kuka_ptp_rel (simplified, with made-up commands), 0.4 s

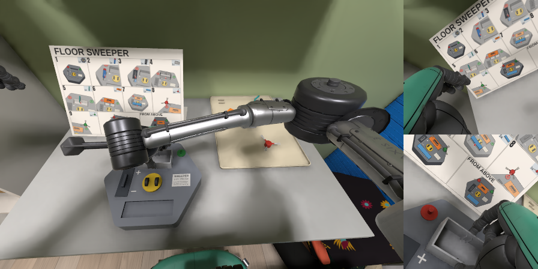R joints 94 11 -93 112 45 -98 102, 427 88 75, 1 0 -100, 100 -5 1, 28, tips 15 17 124, 15 75 125, 7 45 62, -10 43 56, -22 42 51. L joints 129 91 -85 130 87 -87 40, 420 315 284, 0 0 -100, -100 -1 0, 96, tips 15 12 123, 21 -106 124, 4 -106 125, -13 -107 122, -28 -104 102. Torso joints 186. Base. Head -7 37. Camera 171 -10 448, 65 -10 -75, -12 -99 2

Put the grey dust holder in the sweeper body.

R: PTP_REL {A1 -0.28, A2 -0.11, A3 -0.31, A4 -0.17, A5 -0.36, A6 0.19, A7 0.13}
R: GRIP(13.1)
